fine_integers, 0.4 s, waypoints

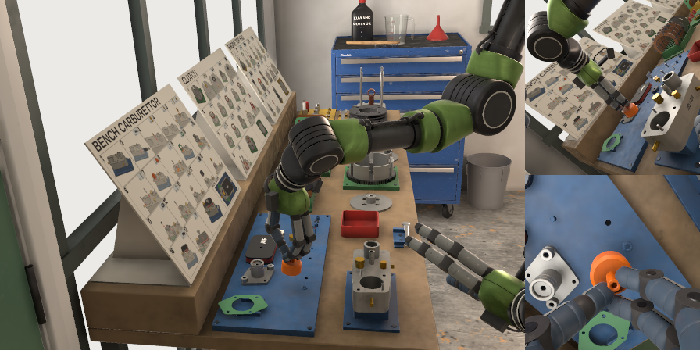R 595 -62 79, 0 0 -100, -70 71 0, 0, tips 0 -7 144, 12 11 147, -12 3 145. L 381 136 163, 56 -83 6, -51 -40 -76, 126, tips 0 75 145, 12 -74 147, -12 -74 147. Base. Camera 622 869 608, 1 -93 -37, -100 1 -6
59496,-6216,7928,-11930,29052,40,0,0,-744,14442,1152,1089,14708,-1151,272,14457,38058,13622,16308,12654,-16798,22285,12610,0,7518,14544,1151,-7406,14655,-1151,-7406,14655,0,0,0

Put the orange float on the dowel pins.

47510,1918,13173,-12882,29411,581,0,0,-155,14184,1151,93,14311,-1151,131,14405,38023,13642,16318,12665,-16802,22273,12610,0,7519,14542,1152,-7410,14652,-1151,-7410,14652,-16,-11,-3
